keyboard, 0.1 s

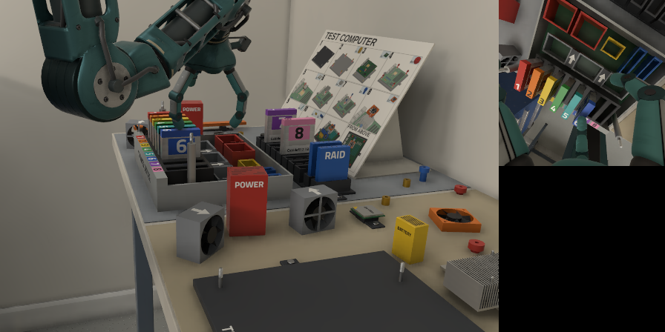R -78 201 901, -8 98 20, 32 21 -92, 138, tips 0 -116 131, 50 29 152, -50 29 152. Base. Camera 331, 1 32 95, 100 -3 0

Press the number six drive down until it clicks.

> f6 middle 1 0 0
